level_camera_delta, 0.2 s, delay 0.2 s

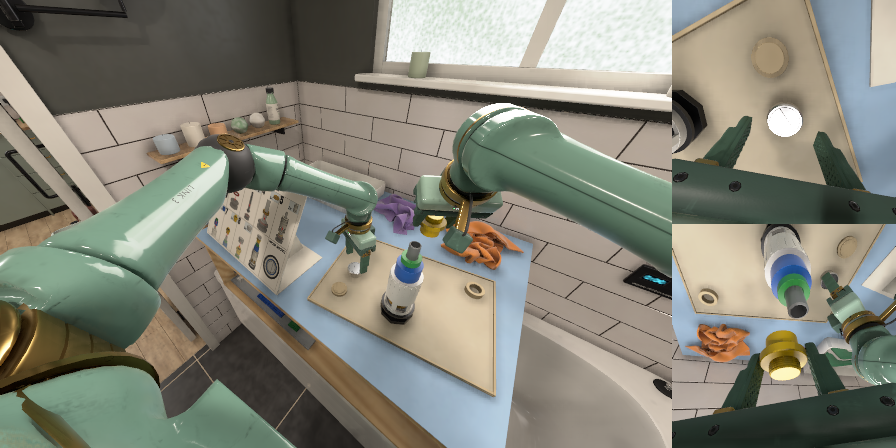R 188 268 342, 6 87 50, -99 1 11, 49. L 59 493 447, 2 100 -1, -42 2 91, 73. Base. Camera 1443, 0 63 78, 100 0 0

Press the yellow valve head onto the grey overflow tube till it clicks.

R473503481499500500490 L500500500
